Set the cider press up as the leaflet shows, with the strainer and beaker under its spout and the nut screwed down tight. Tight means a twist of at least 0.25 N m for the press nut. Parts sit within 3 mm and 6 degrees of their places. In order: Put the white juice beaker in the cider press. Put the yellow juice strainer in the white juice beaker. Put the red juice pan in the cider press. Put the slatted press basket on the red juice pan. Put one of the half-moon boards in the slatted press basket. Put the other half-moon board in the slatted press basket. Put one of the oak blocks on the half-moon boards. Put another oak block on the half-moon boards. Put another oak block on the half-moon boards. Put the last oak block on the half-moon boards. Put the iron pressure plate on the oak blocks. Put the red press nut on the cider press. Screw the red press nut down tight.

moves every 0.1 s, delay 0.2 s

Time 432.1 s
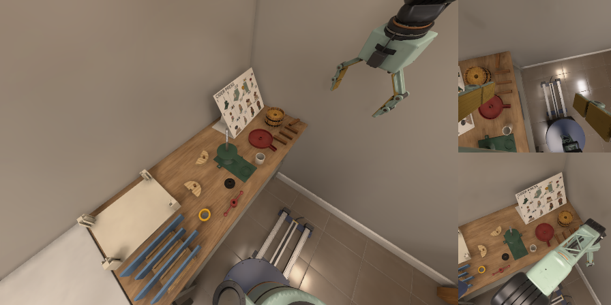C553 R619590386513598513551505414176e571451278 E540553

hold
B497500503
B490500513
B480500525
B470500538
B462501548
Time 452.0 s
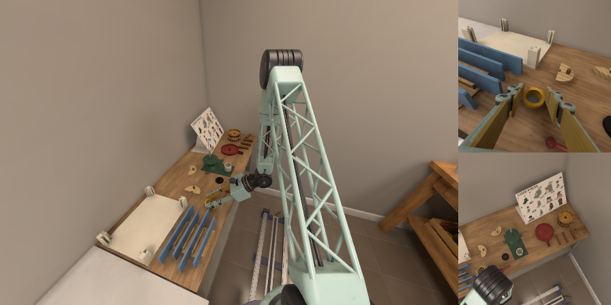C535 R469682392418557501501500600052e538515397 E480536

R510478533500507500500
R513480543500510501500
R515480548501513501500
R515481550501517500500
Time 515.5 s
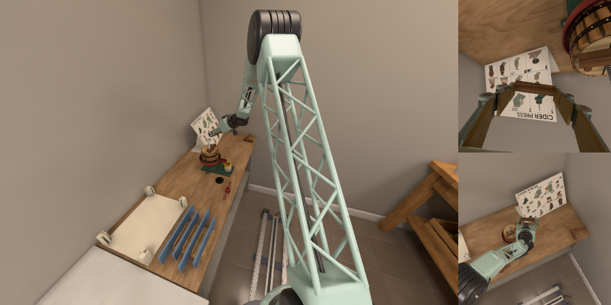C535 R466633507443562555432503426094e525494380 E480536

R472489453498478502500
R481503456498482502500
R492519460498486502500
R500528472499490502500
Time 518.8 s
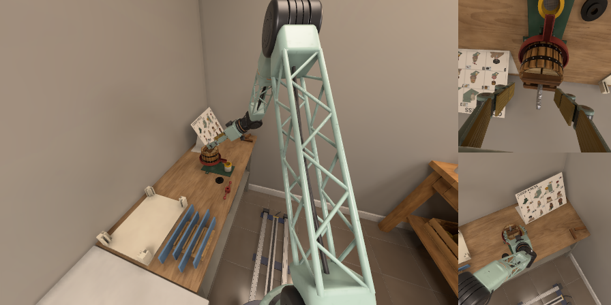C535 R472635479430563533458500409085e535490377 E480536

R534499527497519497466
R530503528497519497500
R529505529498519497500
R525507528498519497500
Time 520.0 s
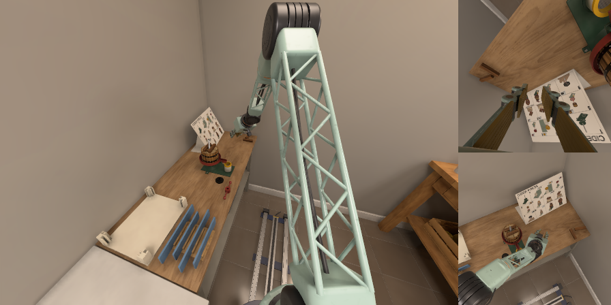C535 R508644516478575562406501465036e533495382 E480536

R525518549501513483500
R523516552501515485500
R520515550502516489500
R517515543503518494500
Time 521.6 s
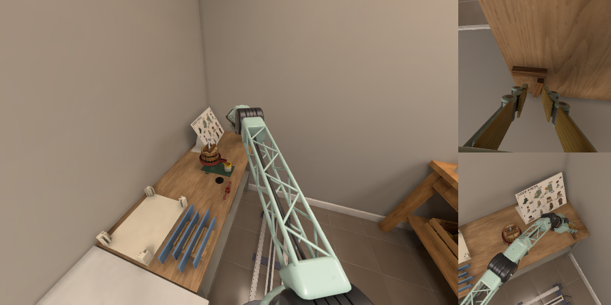C535 R534675576539574555415506552037e518572418 E480536

hold
hold
hold
hold
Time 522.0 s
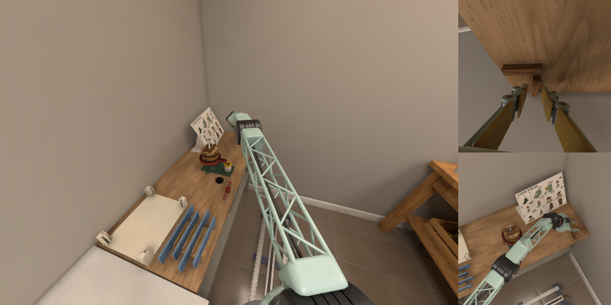C535 R535678582540571558418500557036e518587420 E480536

hold
R501510503
R503519506
R505522508
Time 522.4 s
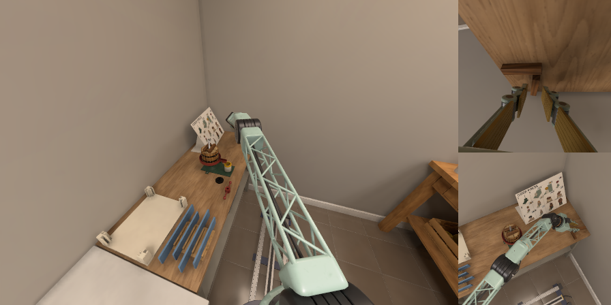C535 R535679583540570559417500556037e518588421 E480536

R504515506
R501507504
R500503502
hold
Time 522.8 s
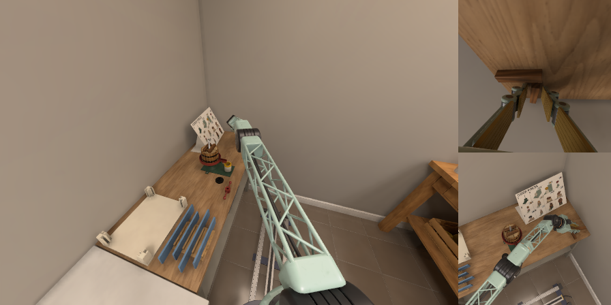C535 R536686585540570558418500557036e519600421 E480536

R500501500500499500464
hold
R500501500500500500500
hold
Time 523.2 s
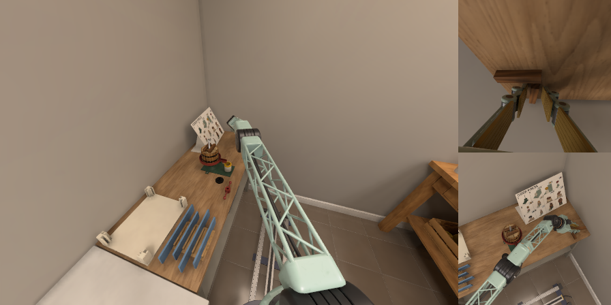C535 R536686585540570559417500556036e519600421 E480536

hold
hold
hold
hold
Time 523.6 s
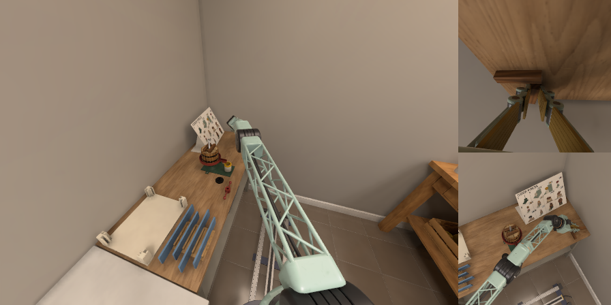C535 R536686585540570559417500556019e519600421 E480536

R499490499
R497480495499499500500
R491474485494496500500
R485476476488493500500
R481477469485490500500
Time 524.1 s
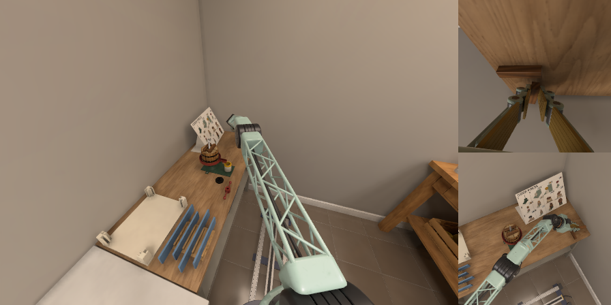C535 R534680582539571559415502553019e518587420 E480536

R479478464483487501500
R478478461481483502500
R477478460480480504500
R476476461481478505500
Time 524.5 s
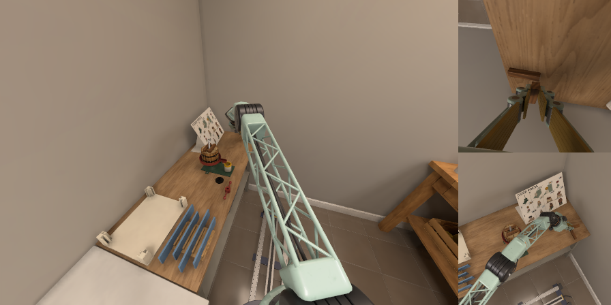C535 R526672570531579552408511537019e517567417 E480536

R476476462483476506500
R477478464486476507500
R478479466489476509500
R478479467491475510500
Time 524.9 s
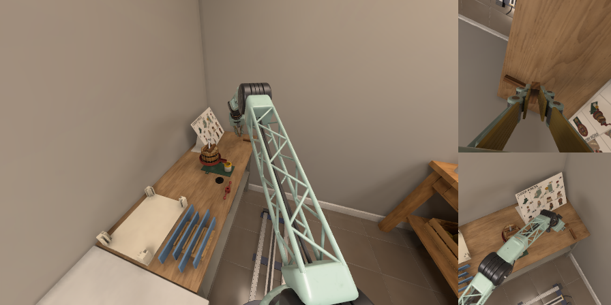C535 R515660551510591540401512497019e521539409 E480536

R479479468493474510500
R479479468495475510500
R479479468497475511500
R478479468500476511500
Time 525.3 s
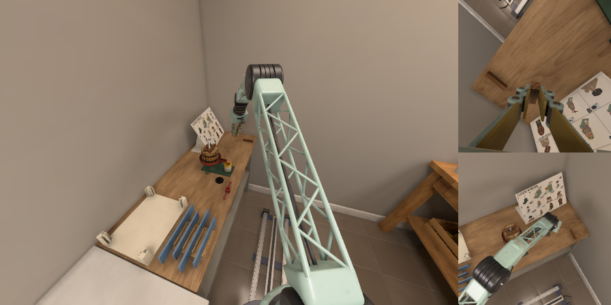C535 R505652537487594532408500461019e527524402 E480536

R479479469502477512500
R478480468503477511500
R477480467505478511500
R476479466507479511500
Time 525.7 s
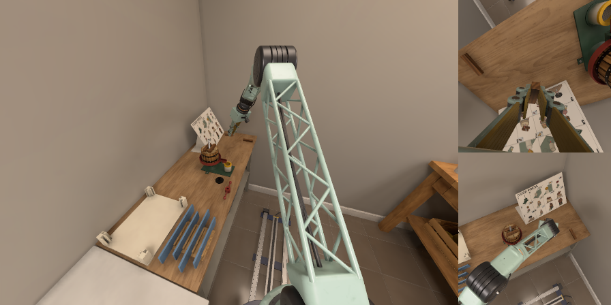C535 R498644524467590529424493435019e532514396 E480536

R476480463508481511500
R474482461509482510500
R471485459509483509500
R470488456509484508500
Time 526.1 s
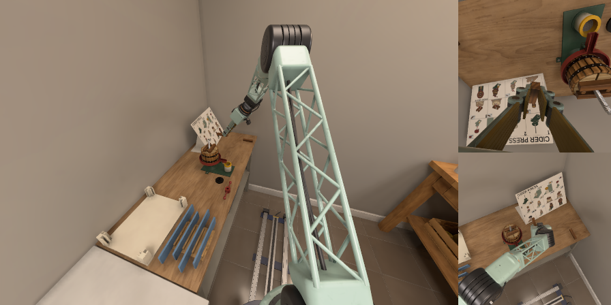C535 R487636508448581528446494416019e535502388 E480536

R472496456507487506500
R475502458504490505500
R482507466500493503500
R489508476497495502500
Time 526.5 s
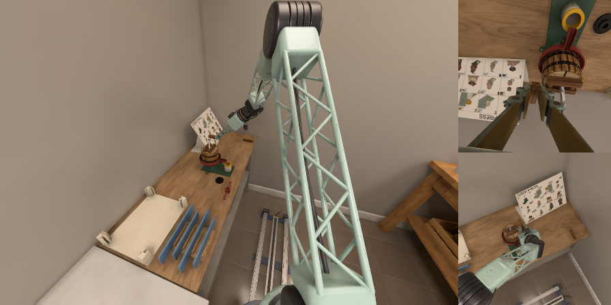C535 R475633489436572528463503407019e535492380 E480536

R494505489
hold
R499500501499499500500
hold
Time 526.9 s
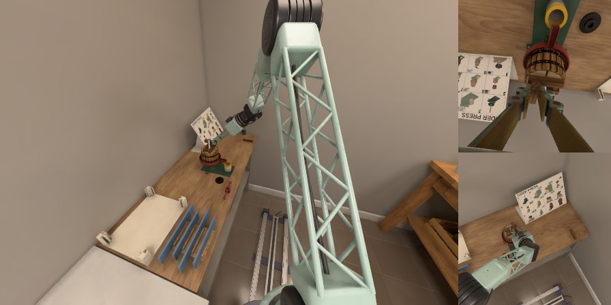C535 R471635480433571523468501405019e533490378 E480536

hold
R499500498
R498501496501500501500
R499503496
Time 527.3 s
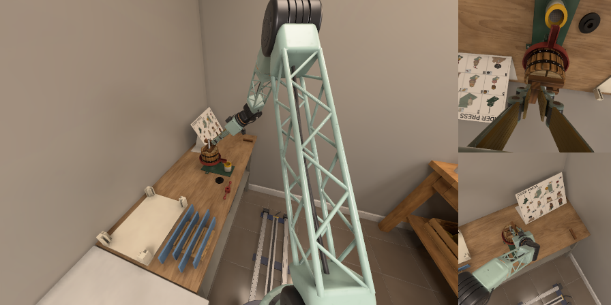C535 R471635479433571522468500405019e533491378 E480536

R499506497500500501500
R499507498
R500506500
R501503500
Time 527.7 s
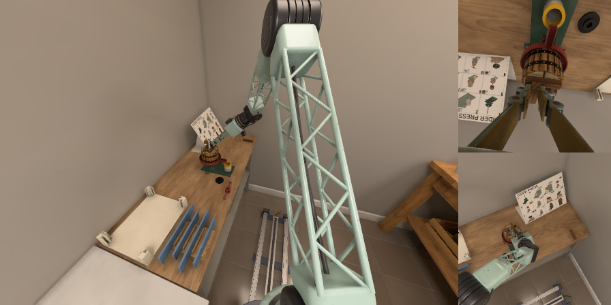C535 R471637478432570523468500405019e533491378 E480536

hold
hold
R500500500500500500512
hold
hold
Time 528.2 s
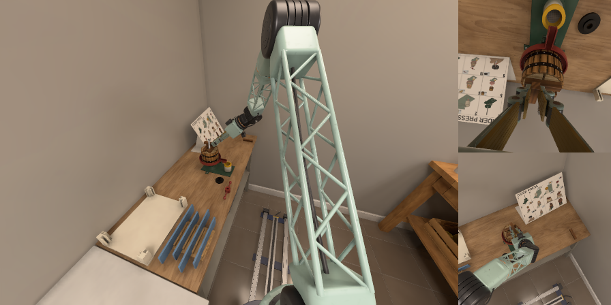C535 R471638478432570523468500405019e533492379 E480536

hold
hold
hold
R507493498
R515486497500500499540
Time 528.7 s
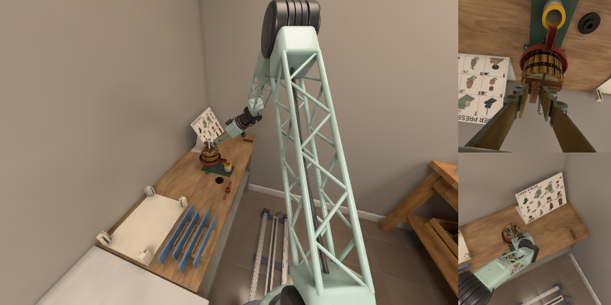C535 R471638478432570523468500405031e533492379 E480536

R526480502499499498540
R531483511498496496540
R531494522497492492540
R528504532497489488540
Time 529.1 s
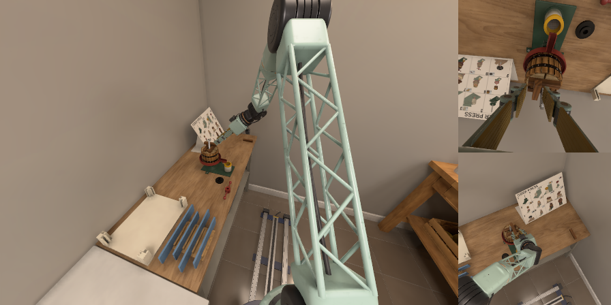C535 R479632479434571522469501405048e537489376 E480536

R525512537497486484540
R525515538497484481536
R524517539499484479500
R524520540501483477500
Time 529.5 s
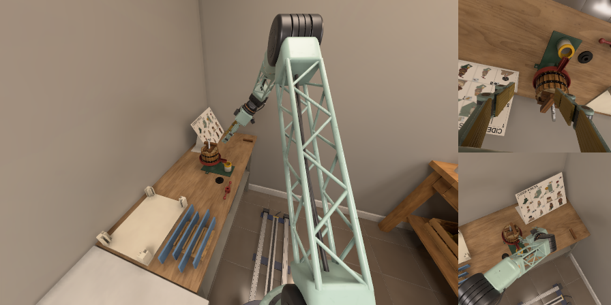C535 R491633492446584507488500401106e539498384 E480536

R524521538503482476500
R522521537505481475500
R522521537506481475500
R521520536508481475500
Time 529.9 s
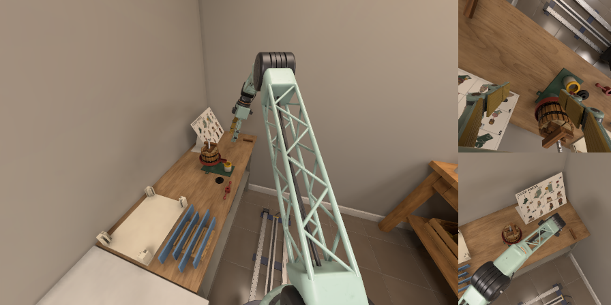C535 R503642510479598495520500402120e530524402 E480536

R521521535511481475500
R520520534513480475500
R521519535515480476500
R521521535516481477500
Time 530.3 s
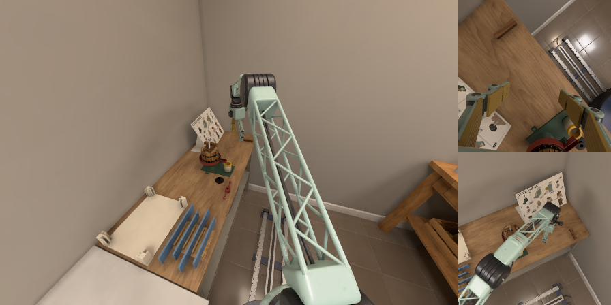C535 R512650524508600504544500410120e522535407 E480536

R520519534517481479500
R517519533518482482500
R516517530517483484500
R514516526516485487500
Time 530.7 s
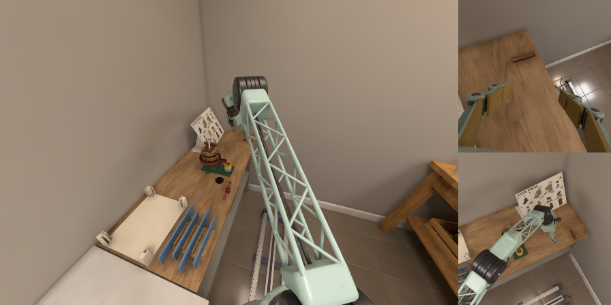C535 R521658538532590529568499427120e515538407 E480536

R512515522514487490500
R512514520513489491500
R511514520511490493500
R510515519510490494500
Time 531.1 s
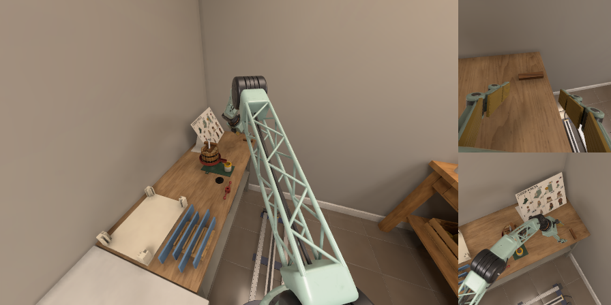C535 R528666551538575555582500443120e514538407 E480536

R510513518510491495500
R509515519510492496500
R510517520510492496500
R511517520509492496500
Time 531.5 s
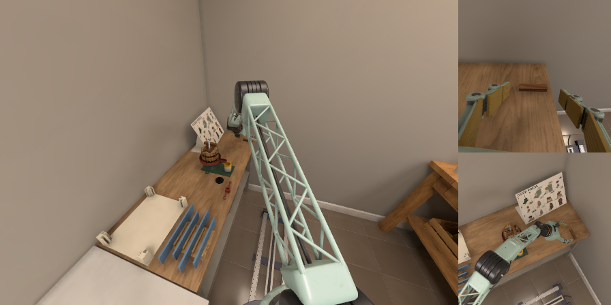C535 R532671558536565567588500453120e516542409 E480536

R511516518508492497500
R509513516507494498500
R504508510505496499500
R500504504
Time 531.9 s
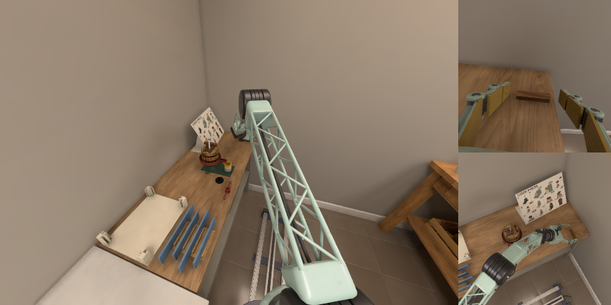C535 R537677566532556577593500462120e521551413 E480536

hold
hold
hold
hold
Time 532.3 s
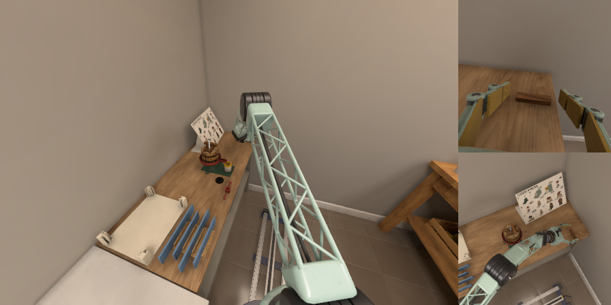C535 R537679567530553579593500464120e523554414 E480536

R502509504
R504517508
R504521509
R502514507
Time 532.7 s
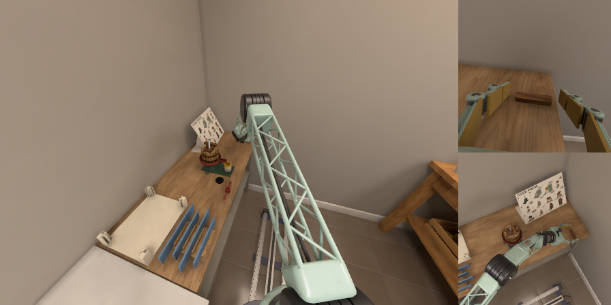C535 R538683569530554579593500464120e523558415 E480536

R500506503
R500502501
hold
R500500500500500500460
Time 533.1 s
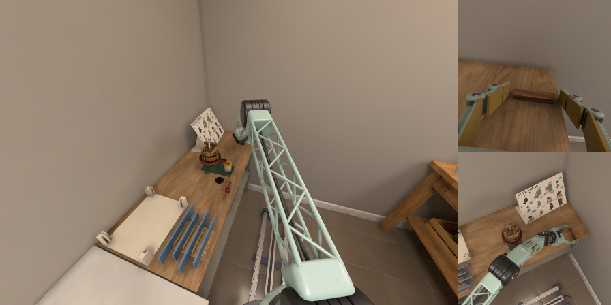C535 R539686571530553579593500464120e523562417 E480536

R500500500500500500460
R500500500500500500460
hold
hold
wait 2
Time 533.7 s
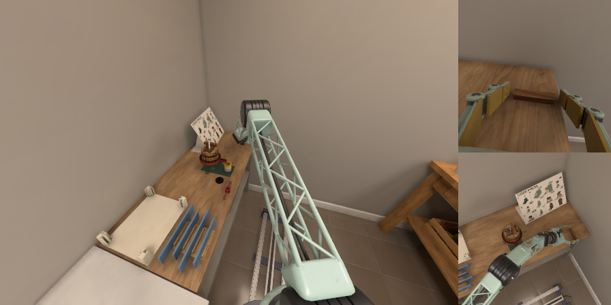C535 R539687571530553579593500464120e524563417 E480536

R500500500500500500460
R500500500500500500460
R500500500500500500490
R500500500500500500490
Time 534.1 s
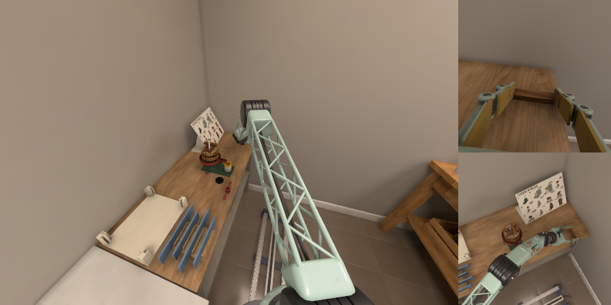C535 R539687571530553579593500464095e524562417 E480536

R500500500500500500490
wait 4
R499490498
R498480494
R495474482
R493476469
